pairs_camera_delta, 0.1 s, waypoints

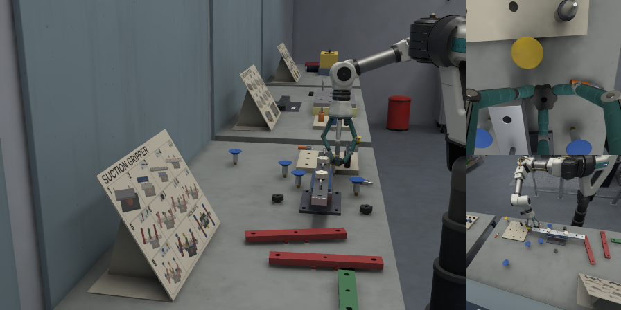R 355 18 1865, -2 99 17, 72 13 -69, 27, tips 0 -19 198, 17 11 199, -18 10 199. Base. Camera 603, 0 -96 -27

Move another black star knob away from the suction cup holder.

position x=+1 y=-3 z=-1 rotation rx=-0.1 ry=+0.0 rz=-0.2 grip=-14 thumb thumb_x=+0 thumb_y=+17 thumb_z=-5 index index_x=-25 index_y=-16 index_z=-11 middle middle_x=+26 middle_y=-15 middle_z=-11 | base forward=+0 left=-1 turn_left=+0.0
